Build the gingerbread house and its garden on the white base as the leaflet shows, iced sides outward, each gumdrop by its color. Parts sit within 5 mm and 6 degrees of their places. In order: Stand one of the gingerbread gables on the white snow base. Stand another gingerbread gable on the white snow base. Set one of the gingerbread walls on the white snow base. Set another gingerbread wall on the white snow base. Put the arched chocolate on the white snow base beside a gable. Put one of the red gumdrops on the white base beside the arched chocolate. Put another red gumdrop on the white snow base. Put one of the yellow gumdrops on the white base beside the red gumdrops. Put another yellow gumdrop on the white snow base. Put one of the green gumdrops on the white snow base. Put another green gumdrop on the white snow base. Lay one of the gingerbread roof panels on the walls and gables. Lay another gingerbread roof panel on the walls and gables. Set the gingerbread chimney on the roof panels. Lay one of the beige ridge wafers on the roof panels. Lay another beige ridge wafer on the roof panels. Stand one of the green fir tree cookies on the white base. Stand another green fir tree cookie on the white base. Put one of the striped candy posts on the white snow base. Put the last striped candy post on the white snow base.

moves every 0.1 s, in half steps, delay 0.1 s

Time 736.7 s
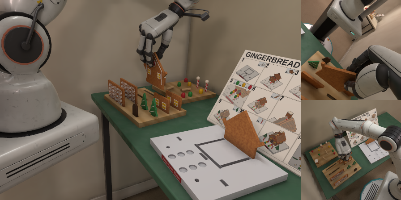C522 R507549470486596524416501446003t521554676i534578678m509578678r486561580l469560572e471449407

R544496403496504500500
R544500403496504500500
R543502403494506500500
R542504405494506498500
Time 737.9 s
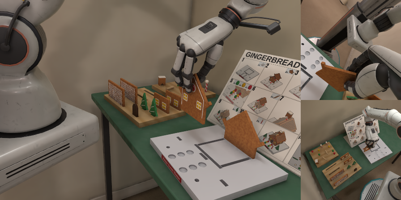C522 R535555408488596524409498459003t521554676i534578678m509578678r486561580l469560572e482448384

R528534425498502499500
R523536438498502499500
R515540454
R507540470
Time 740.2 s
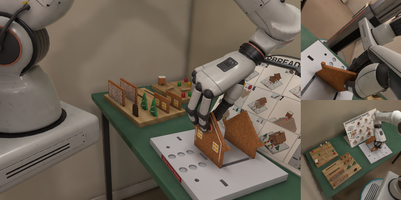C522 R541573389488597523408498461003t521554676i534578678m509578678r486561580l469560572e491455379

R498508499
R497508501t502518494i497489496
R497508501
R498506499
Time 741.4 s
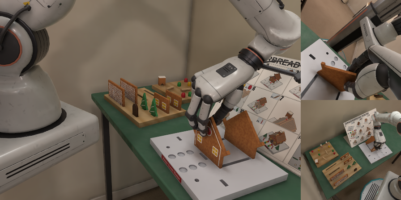C522 R541576389488597523408498461007t521552677i533579678m509580678r486561580l469560572e492456379

Rt500498500i500503500m500503500
Rt501494500i500507500m500506500r500499502l501497503
Rt501495500r500497509l500498504
Ri500504500r500499507l501497508
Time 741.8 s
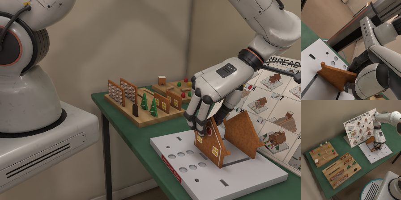C522 R541576390488597523408498461017t521547677i533586678m509585678r486559583l469557575e492456379

Rr500499504l500499505
R498490499r500500503
R498474499l501500502
R498452499r500500503l501500502
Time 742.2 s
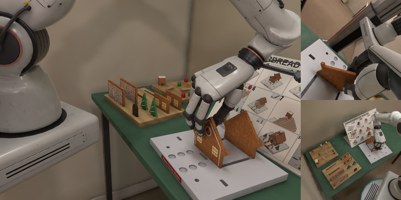C522 R541574389488597523408498461019t521546677i533587678m509586678r486558589l469556580e491455379

R498432499r500500503l501500502
R496428518498500499500r500500503l500500503
R490434550496498499500r500499502
R483452581491494497500r500499502
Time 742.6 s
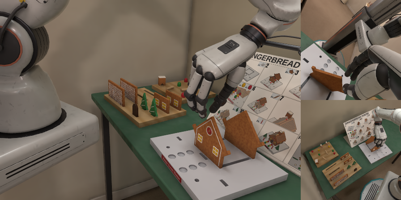C522 R541559394489597523408499461019t521546677i533587678m509586678r486558593l469556584e485450380

R478472600483492494500l501499501
R477490609480490490500
R475498612479488488500
R476504611480488486500
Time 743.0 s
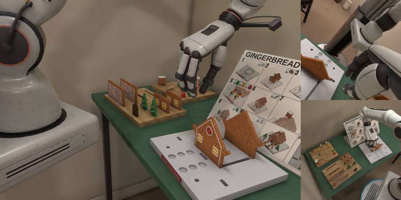C522 R536556416495600507411499454019t521546677i533587678m509586678r486557594l470555585e481449392

R477508609481488487500
R477512607483490487500
R477514607487492489500
R479518603494494493500
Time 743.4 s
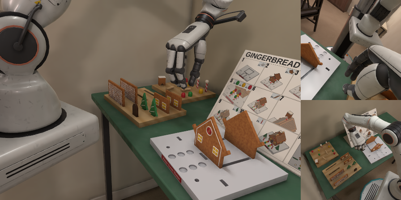C522 R532558439505600492415500447019t521546677i533587678m509586678r486557594l470555585e479455407

R479522603499498497500
R482524596
R483528592
R486532584
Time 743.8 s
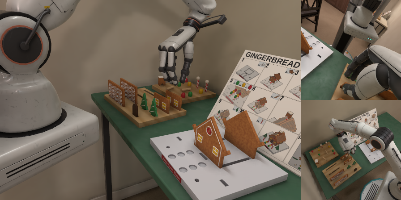C522 R527564461505599490415499447019t521546677i533587678m509586678r486557594l470555585e481465420

R488534572
R490534556
R494536540
R498532523
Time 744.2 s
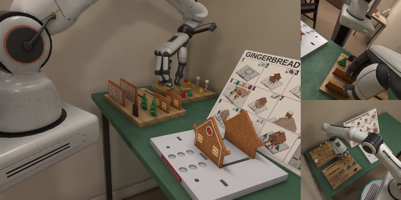C522 R524572475505599490415499447019t521546677i533587678m509586678r486557594l470555585e482476429

R499526508
R500518500
hold
hold
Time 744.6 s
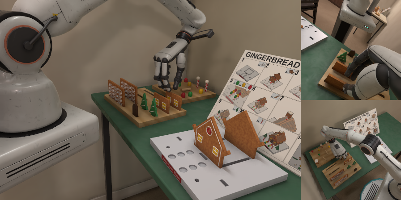C522 R524576476505599491415500447019t521546677i533587678m509586678r486557594l470555585e483478430

hold
hold
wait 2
R501498496
hold
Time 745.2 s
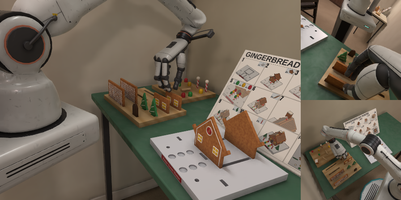C522 R524576476506599492415500447019t521546677i533587678m509586678r486557594l470555585e483478429

hold
hold
R499514497
R500528496
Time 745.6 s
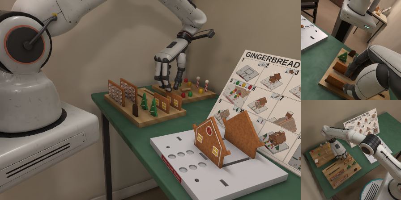C522 R525576476506600492415500447019t521546677i533587678m509586678r486557594l470555585e483478429

R501530496
R501524498
R499516497
R499508497
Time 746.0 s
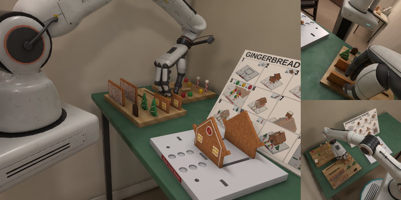C522 R525583476505599491415500447019t521546677i533587678m509586678r486557594l470555585e484481430

R499502497
hold
hold
R500498500
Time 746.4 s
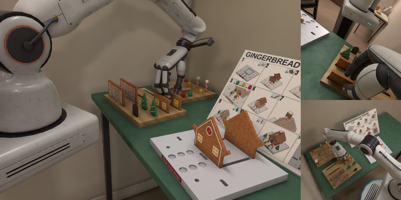C522 R525584475506599492415500447019t521546677i533587678m509586678r486557594l470555585e484481430

hold
Rt500503500i500497500m500497500
Rt500505500i500495500m500495500
Rt500505500i500494500m500495500
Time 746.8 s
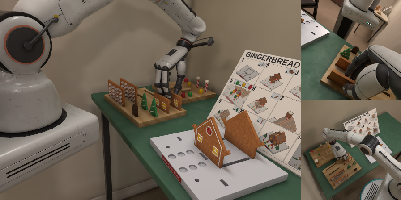C522 R525584476506599492415500447014t522549677i533584678m509584678r486557594l470555585e484481430

R499498497t500505500i500494500m500495500
Rt500504500i500494500m500495500
Rt500504500i500494500m500495500
Rt500501499i500498499m500499499
